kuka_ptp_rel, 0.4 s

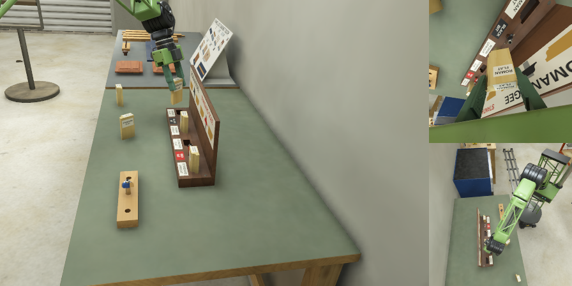R joints -6 49 75 -26 61 105, 1014 1 178, 0 -39 -92, 100 8 -4, 52. Torso joints 688. Camera 136 -706 601, 74 45 -49, 55 -83 7

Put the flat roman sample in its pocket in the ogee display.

PTP_REL {A1 -0.95, A2 1.67, A3 -2.78, A4 -1.14, A5 -5.12, A6 -14.21}
GRIP(40.9)
